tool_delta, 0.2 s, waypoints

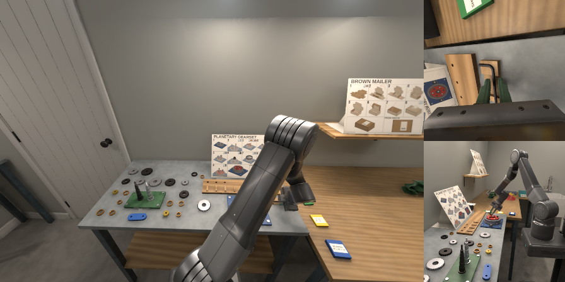R 386 681 528, 2 86 50, -2 50 -86, 16. Base. Camera 1552, 0 48 87, 100 0 0

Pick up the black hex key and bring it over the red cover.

R500500500500500500484 B500500500
